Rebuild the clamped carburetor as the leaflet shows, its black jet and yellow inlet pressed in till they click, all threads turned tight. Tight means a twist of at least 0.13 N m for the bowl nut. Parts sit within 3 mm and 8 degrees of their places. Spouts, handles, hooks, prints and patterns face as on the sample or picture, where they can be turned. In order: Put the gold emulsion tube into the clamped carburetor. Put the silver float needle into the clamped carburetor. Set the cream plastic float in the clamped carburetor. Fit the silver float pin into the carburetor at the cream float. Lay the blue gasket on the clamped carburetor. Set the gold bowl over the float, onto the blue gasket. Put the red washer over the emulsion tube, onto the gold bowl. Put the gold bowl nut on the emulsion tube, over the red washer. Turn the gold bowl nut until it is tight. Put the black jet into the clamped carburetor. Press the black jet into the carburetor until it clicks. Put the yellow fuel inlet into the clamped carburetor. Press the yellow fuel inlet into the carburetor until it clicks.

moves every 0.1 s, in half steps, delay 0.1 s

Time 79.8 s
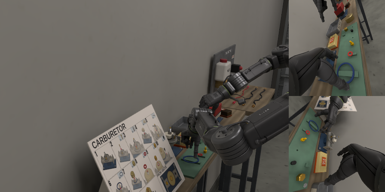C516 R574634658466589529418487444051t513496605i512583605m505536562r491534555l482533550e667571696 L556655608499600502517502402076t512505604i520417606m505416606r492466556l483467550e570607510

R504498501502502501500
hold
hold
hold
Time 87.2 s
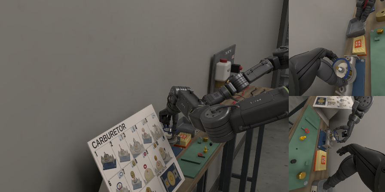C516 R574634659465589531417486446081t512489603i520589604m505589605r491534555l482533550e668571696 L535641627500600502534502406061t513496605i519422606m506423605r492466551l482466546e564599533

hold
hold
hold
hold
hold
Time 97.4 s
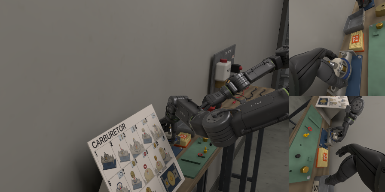C516 R579635665466589530419489443071t513498604i520582605m505582605r491534555l482533550e675569697 L535650627502600502534501406065t512499604i520421605m506422605r492466551l482466546e566603533

R568530587501486490500 L501496498t500505500m500496500r500500502l500500501
R566538586503486490500e553488497 L501492498r500501502l500501502
R557548575503486490500e537504496 L501484498m499499500r500501502l500501502
R546556562503486490500e522520496 L501474496r499500502l500501502
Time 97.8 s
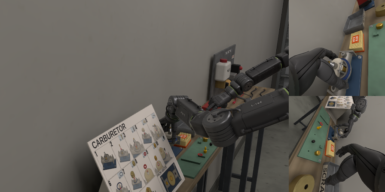C516 R590641679469591528423494436072t513497604i520582605m505582605r491534555l482533550e685566696 L535649627502600502534501406074t512504604i520417605m506418605r492466553l482467548e566603533

R534556541503486490500e507524498 L501460496
R524550526503488490500 L502448492499500502500r500500502l500500501
R513536512502490492500 L508438481500504508500
R507524504 L511434464500506515500m500499500
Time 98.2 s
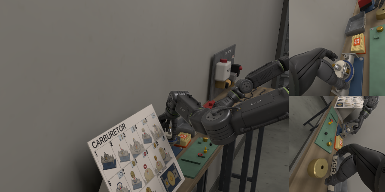C516 R595649686472592527427498431072t513497604i520582605m505582605r491534555l482533550e686569696 L535644627502600502534502406074t512504604i520417605m505418605r491466555l482467549e565601533

R504510499501496498500 L519440437501508523500
R503504497 L526450412502510530500
L533466387501512534500
R501498496 L537480373500514535500
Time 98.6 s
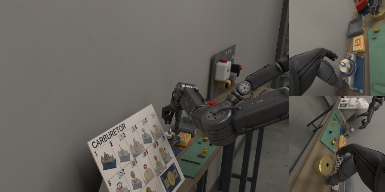C516 R596653687473593526429499429072t513497604i520582605m505582605r491534555l482533550e685570696 L536634619490599503530506405074t512504604i520417605m505417605r492466556l482467550e563598522

L536492371499514537500
L534502377499514537500
L531510394498514535500
L527516416499512531500
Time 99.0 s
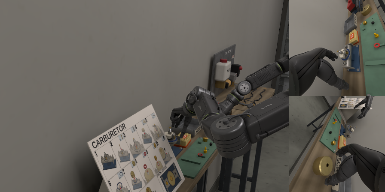C516 R596652687473593526429500429072t513497604i520582605m505582605r491534555l482533550e685571696 L541632599469595505521512403074t512504604i520417605m505417605r492466556l482467550e567598500

L519518443500510523500
L512516466499508516500
L507510483
hold
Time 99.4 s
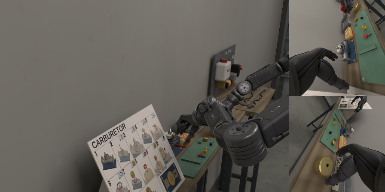C516 R596652687473593526429500429072t513497604i520582605m505582605r491534555l482533550e684571696 L544634588456589507513515402074t512504604i520417605m505417605r492466556l482467550e573597487

hold
hold
R502504499
R502512499
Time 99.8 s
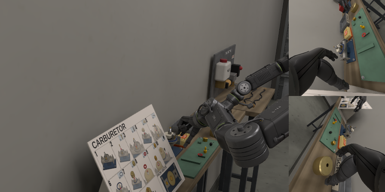C516 R596653687473593526429500429072t513497604i520582605m505582605r491534555l482533550e684571696 L544635587454589507512514402074t512504604i520417605m505417605r492466556l482467550e573597487

R501522498
R501530498
R501534498
R501536496
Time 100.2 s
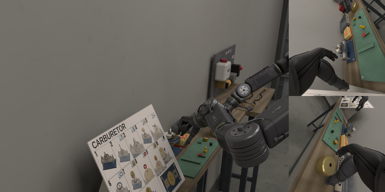C516 R596657687473593526430500429072t513497604i520582605m505582605r491534555l482533550e682572696 L544635587454589507512514402074t512504604i520417605m505417605r492466556l482467550e573597487

R501532498
R501526496
R502520499
hold
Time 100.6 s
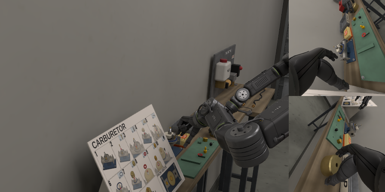C516 R596662687473593526429500429072t513497604i520582605m505582605r491534555l482533550e681574696 L544635587454589507512514402074t512504604i520417605m505417605r492466556l482467550e573597487

R501504498
hold
hold
Rt500504500i500497500m500497500
Rt500506500i500495500m500494500
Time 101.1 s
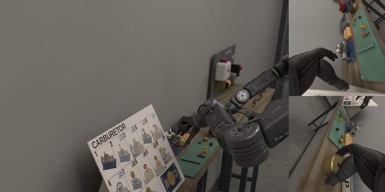C516 R596663687473593526429500429071t513498604i520581605m505582605r491534555l482533550e680575696 L544635587454589507512514402074t512504604i520417605m505417605r492466556l482467550e573597487

Rt500506500i500495500
Rt500506500i500495500m500495500
Rt500506500i500495500m500495500
Rt500506500i500495500m500495500
